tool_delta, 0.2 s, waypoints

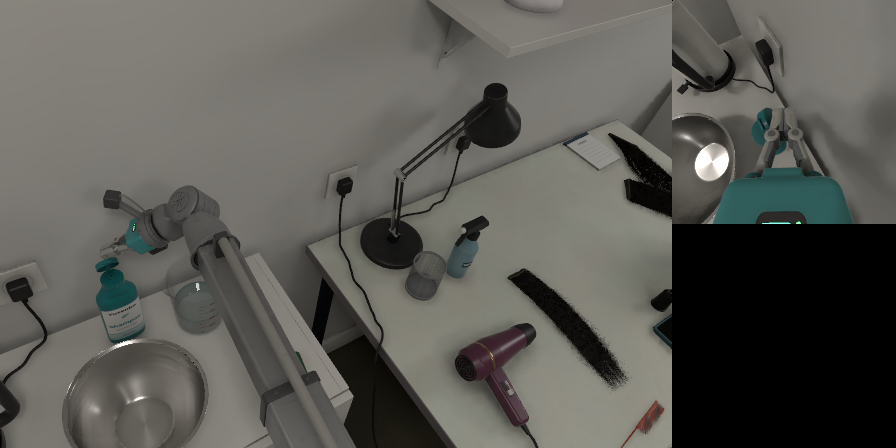R -306 826 631, -81 58 -9, -11 0 99, 0. Camera 1061, 10 74 67, 99 -13 0

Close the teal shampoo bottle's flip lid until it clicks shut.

R495488496500500500501
